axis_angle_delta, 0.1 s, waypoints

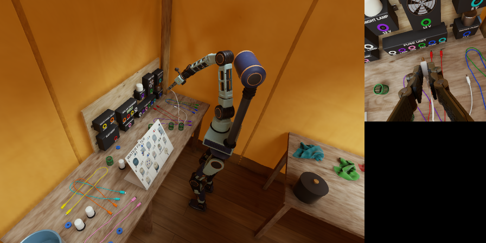R 562 -202 325, 61 0 -79, 1 -100 0, 12. Base. Camera -82 1138 1271, 26 -70 -67, -90 -42 9

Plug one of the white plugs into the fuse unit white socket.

position: 2.2 5.1 -6.5; rotation: -0.04 0.99 -0.10 2.7; gripper: 0.0
base: 0.0 0.0 0.0
